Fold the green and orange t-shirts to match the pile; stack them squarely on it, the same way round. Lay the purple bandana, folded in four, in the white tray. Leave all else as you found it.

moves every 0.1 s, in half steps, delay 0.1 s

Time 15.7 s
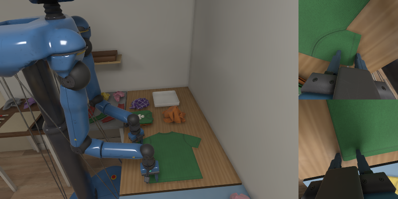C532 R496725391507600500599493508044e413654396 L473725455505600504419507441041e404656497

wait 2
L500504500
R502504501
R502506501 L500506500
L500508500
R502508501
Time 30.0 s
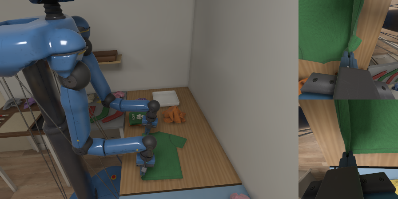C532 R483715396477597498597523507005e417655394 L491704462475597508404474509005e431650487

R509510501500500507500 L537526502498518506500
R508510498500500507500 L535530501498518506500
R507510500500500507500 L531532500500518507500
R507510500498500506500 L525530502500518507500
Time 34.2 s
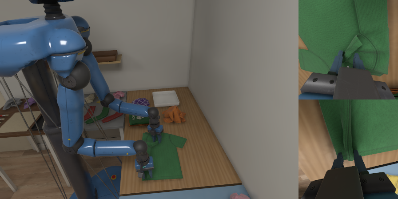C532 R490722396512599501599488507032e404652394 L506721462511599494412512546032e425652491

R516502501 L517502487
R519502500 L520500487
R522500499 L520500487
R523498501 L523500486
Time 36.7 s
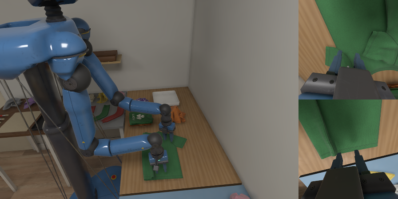C532 R509712397512599500599488507036e422658394 L525712455511599494412512546036e443646484

Re504534500 Le500534500
Re504538500 Le500536500
Re507540500 Le501538498
Re509540501 Le503540499
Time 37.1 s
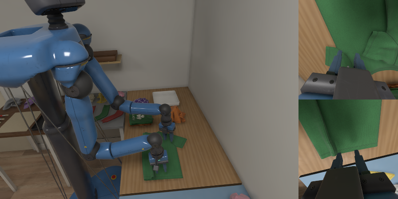C532 R509712397512599500599488507036e423667394 L525712455511599494412512546036e443656484

Re509540501 Le503538499
Re510540499 Le504536498
Re510536499 Le504534498
Re509532501 L500500500e504530498
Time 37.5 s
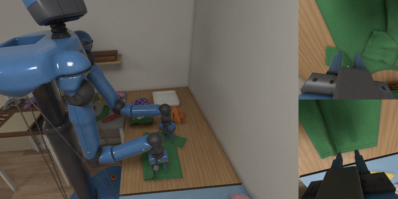C532 R509712397512599500599488507036e425676394 L525711455511599494412513546036e444664484

R500500500e509528501 Le504524498
R500502500e507522500 Le503520499
Re504514500 L498502499
hold
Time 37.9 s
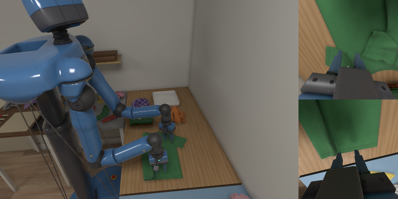C532 R509712397512599500599488507036e427681394 L525712455511599494412512546036e444669484

L500500500
hold
hold
R526506500501500503500 L525506509501502503500
R555510499 L549512517502502504500
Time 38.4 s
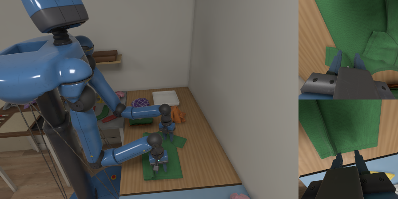C532 R510712397512599500599488507036e427681394 L525712455510599494412512546036e444669484

R564514500500502504500 L555514518504502505500
R559514500500502504500 L550516518504502505500
R552512500501502503500 L544514516503502507500
R543510499501502503500 L540512516504502505500
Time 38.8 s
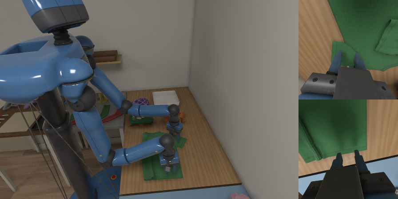C532 R525716397508600501599492506036e443680395 L538716459505600497413506548036e458659483

R538512500500502504500 L535510512504502505500
R533514500500502504500 L530512509504502505503
R528512501501502503500 L525512509502502504500
R522512499500502504500 L519512507502502504500
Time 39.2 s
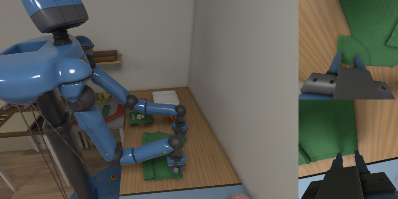C532 R531718397505600500600495504036e450679395 L544718462501600499413502550036e466652482

R514514500500500507500 L511512505
R509514501500500507500 L510512504
R506514502500500507500 L508514503500500500500
R504514500499500509500 L508512503
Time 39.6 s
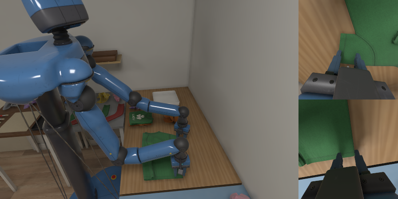C532 R534721397500600500600500504036e455677395 L547721463500600500414500550039e471646482

R503512499499500509500 L504512500
R502510501500500507500 L504510500
R500510500500500504500 L500508500
R500508500 L500506500
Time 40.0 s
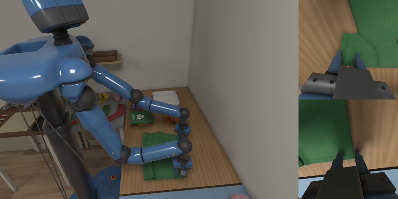C532 R535724397494600500600506504036e459676395 L549724463500600500414500550039e474642481

R500506500 L500506500
R500504500 L500502500500500500497
L498502499500500500496
L500502500500500500509
